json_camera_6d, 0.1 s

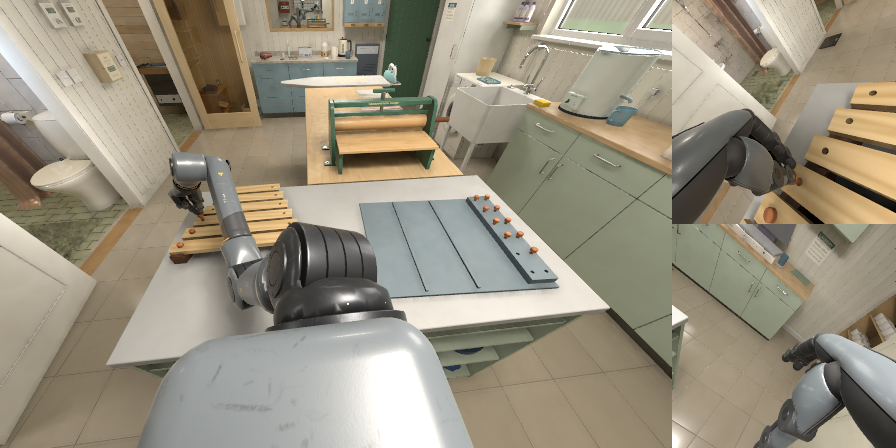R 540 236 114, 0 71 70, 99 -8 9, 96, tips 17 -13 122, 29 106 123, 6 107 125, -18 107 121. L -461 -50 751, 1 71 71, 89 31 -32, 0, tips 17 -41 124, 24 -53 125, 6 -51 124, -13 -40 67. Base. Head 83 45. Camera 587, 0 -71 -70
{"right": {"position": [0.540, 0.236, 0.114], "rotation": [-0.120, -0.699, 0.705, 0.993, -0.084, 0.086], "gripper": 0.096, "thumb": [0.017, -0.013, 0.122], "index": [0.029, 0.106, 0.123], "middle": [0.006, 0.107, 0.125], "ring": [-0.018, 0.107, 0.121]}, "left": {"position": [-0.461, -0.050, 0.751], "rotation": [0.449, -0.633, 0.631, 0.893, 0.312, -0.324], "gripper": 0.000, "thumb": [0.017, -0.041, 0.124], "index": [0.024, -0.053, 0.125], "middle": [0.006, -0.051, 0.124], "ring": [-0.013, -0.040, 0.067]}, "base": [0.000, 0.000, 0.000], "head": [1.451, 0.781]}

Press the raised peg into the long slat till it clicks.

{"right": {"position": [0.540, 0.236, 0.114], "rotation": [-0.120, -0.699, 0.705, 0.993, -0.084, 0.086], "gripper": 0.096, "thumb": [0.017, -0.013, 0.122], "index": [0.029, 0.106, 0.124], "middle": [0.006, 0.107, 0.125], "ring": [-0.018, 0.107, 0.121]}, "left": {"position": [-0.461, -0.042, 0.759], "rotation": [0.449, -0.633, 0.630, 0.893, 0.312, -0.323], "gripper": 0.000, "thumb": [0.018, -0.055, 0.118], "index": [0.023, -0.046, 0.122], "middle": [0.006, -0.045, 0.121], "ring": [-0.013, -0.040, 0.064]}, "base": [0.000, 0.000, 0.000], "head": [1.450, 0.781]}
